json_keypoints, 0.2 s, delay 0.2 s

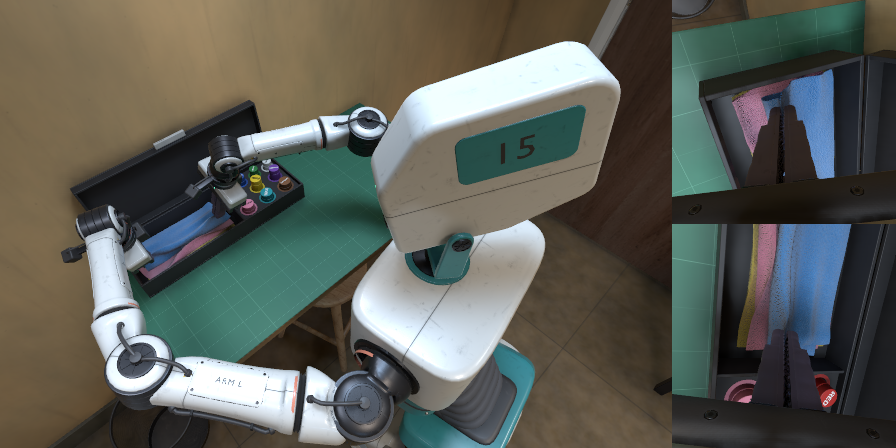R 637 36 846, 37 5 -93, 92 -17 35, 2. L 676 236 839, 32 -18 -93, 92 -17 35, 3. Base. Camera -23 369 1646, 38 -48 -79, -79 -61 -2
{"right": {"points": [593.1, 29.0, 957.5, 626.7, 37.4, 842.1, 647.4, 33.6, 850.0]}, "left": {"points": [637.9, 257.6, 950.2, 686.8, 234.0, 842.6, 666.0, 237.8, 834.7]}, "base": [0.0, 0.0, 0.000]}

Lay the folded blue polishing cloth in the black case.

{"right": {"points": [589.7, 30.1, 943.4, 612.8, 40.5, 825.6, 634.4, 36.4, 831.7]}, "left": {"points": [635.4, 258.0, 937.1, 676.1, 235.8, 825.8, 653.6, 239.9, 819.3]}, "base": [0.0, -0.1, 0.000]}
